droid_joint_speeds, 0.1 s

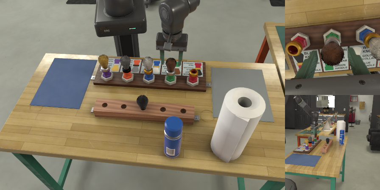R joints -33 43 91 0 45 45, 500 205 897, 0 0 -100, -22 -97 0, 56. Torso joints 482. Camera 1212 88 1566, -64 -1 -77, 6 100 -6

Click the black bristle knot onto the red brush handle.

[0.11, -0.20, -0.15, 0.00, 0.35, -0.10, 0.49, -0.001]
